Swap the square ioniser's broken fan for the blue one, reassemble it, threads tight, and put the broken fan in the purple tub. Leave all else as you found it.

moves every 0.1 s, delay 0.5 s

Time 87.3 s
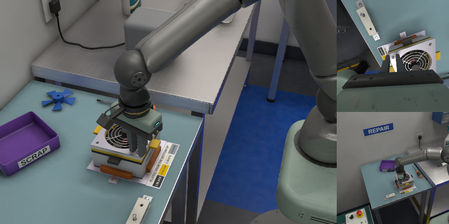C541 R486676420500600500424500566016e562578450

R500500500500555500500
R500500500500554500500
R500500500500554500500
R500500500500554500500
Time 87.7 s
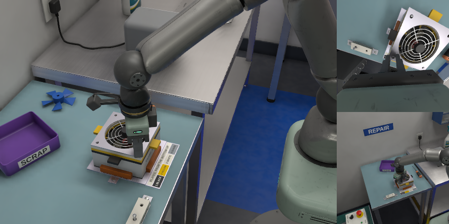C541 R486676420500600500497500600016e563578445

R500500500500554500500
R500500500500554500500
R500500500500555500500e502500494
R500500500500555500500
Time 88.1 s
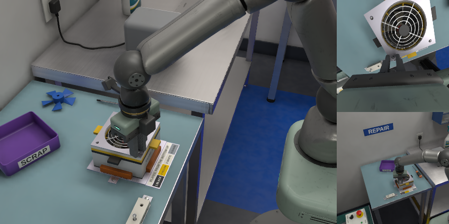C541 R486676420500600500572500569016e564577441

R500500501500554500500
R500500499500550500500
R500500500500532500500
R500500500500509500484
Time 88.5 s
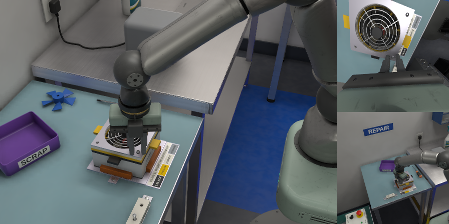C541 R486676420500600500600500494016e565578436

R500500500500480500500
R500500499500456500500
R500500499500446500500
R500500499500445500500
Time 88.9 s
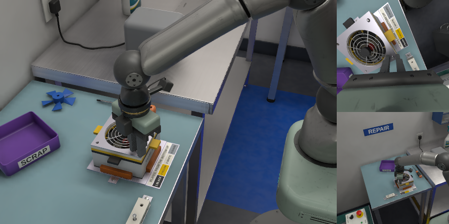C541 R486676420500600500559500420016e566578432

R500500499500446500500
R500500499500446500500
R500501499500445500500
R500501499500445500500
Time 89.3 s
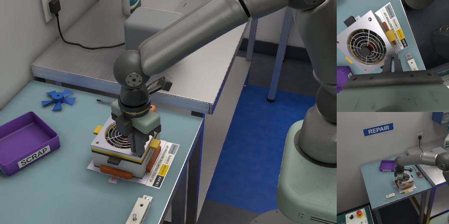C541 R486676420500600500580500440007e566578434

R500501499500446500500
R500500499500446499500
R500501499500445499500
R500501499499445500500
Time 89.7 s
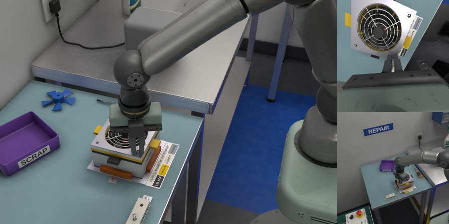C541 R486676420500600501598500519007e565577438

R500501499499446500500
R500501499500445500500
R500501499500445500500
R500501499500446500500
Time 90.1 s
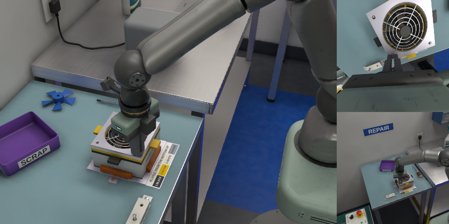C541 R486676420500600501552500585007e564578443

R500501499500446500500
R500501499500445500500
R500501499500445500500
R500501499500446500500
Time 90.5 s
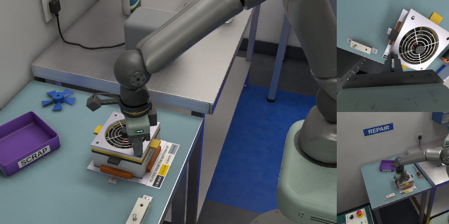C541 R486676420500600500461500592007e562578448

R500501499500446500500
R500501500500445499500
R500501500500445499500e493506517
R500501500500446500500
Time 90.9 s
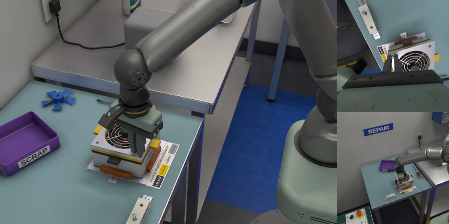C541 R486676420500600500410500543007e561579452

R501501499500446500500
R501500499500446500500
R500500500499446500500
R500500500499449499500
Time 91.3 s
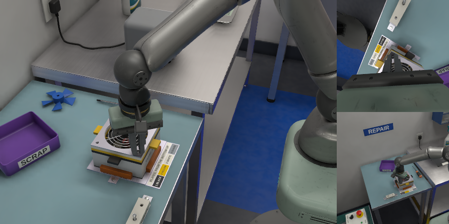C541 R486676420500600500407500462007e559580457

R500499500500469500500
R500498499500489500500
hold
hold
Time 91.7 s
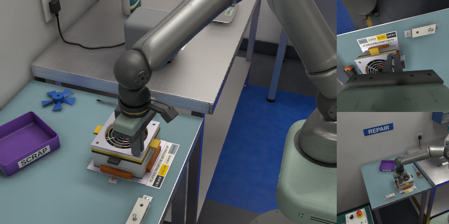C541 R486676420500600501466500406007e557583464

hold
R500494501
R500486501
R500480500
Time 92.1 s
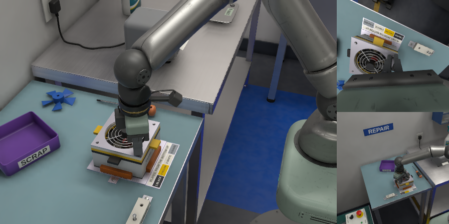C541 R486675420500600500515500401007e555585469

R500478498500501500500
R501482492500507500500
R502489484500513500500
R502495476500516500500
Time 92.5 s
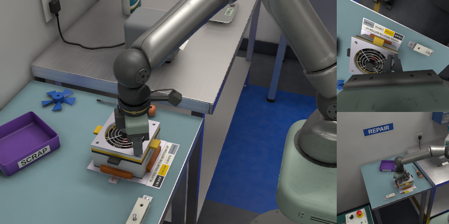C541 R486674420500600500514500401007e555585469

R503499472500516500500
R503501470500516500500
R503502471500517500500
R503505475500517500500
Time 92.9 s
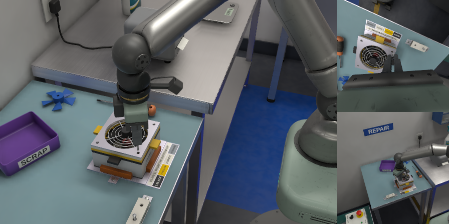C541 R486665418500600500507500400007e558582466

R502508478500517500500
R501512482500517500500
R501516486500516500500
R501521491500516500500
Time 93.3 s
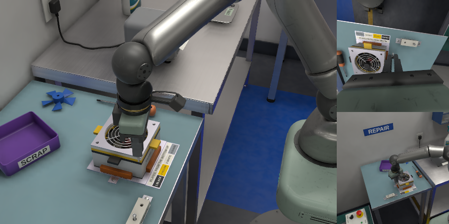C541 R487664407500600500485500401007e557583460

R501524494500516500500
R501525497500515500500
R500523500500513501500
R500514500500508501500
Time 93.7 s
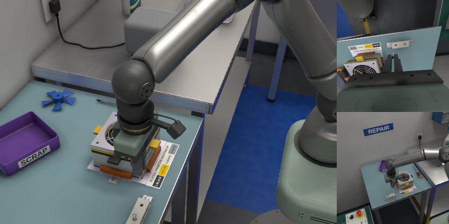C541 R488669396500600500457500410007e553584452

hold
R500500501
hold
hold
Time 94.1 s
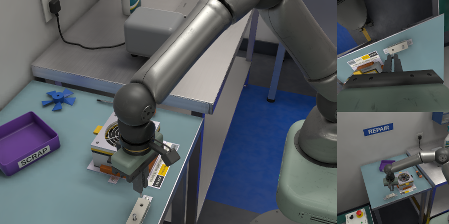C541 R488679394500600500437500423007e550586449

hold
hold
hold
hold
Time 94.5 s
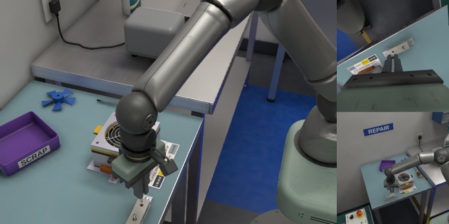C541 R488682394500600500433500426007e550586449

R500505499
R500510498
R500511498
R500509499
R501510500
R501511500500500500510
R500507499500500500509
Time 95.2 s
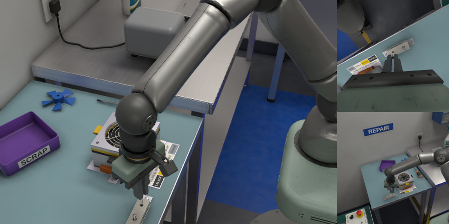C541 R488684394500600500433500425007e549587449

hold
hold
hold
hold
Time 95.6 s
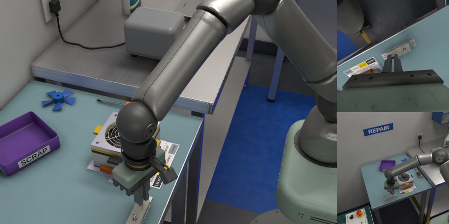C541 R488688394500600500433500425007e548588449

hold
hold
R500498500
R500488500
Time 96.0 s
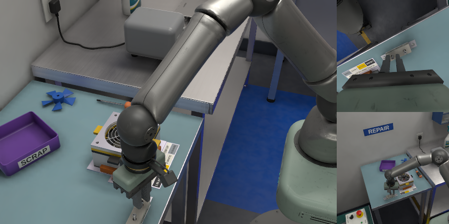C541 R488689393500600500433500425016e547589448

R500475501
R500465502
R498461505500501500500
R495470517500506499500
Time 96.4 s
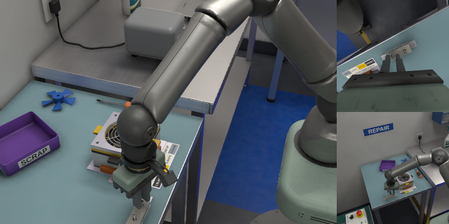C541 R488689394500600500433500425016e547589448

R493483529500512499500
R490493539500515500500
R489499544500517500521
R488501546500517500500
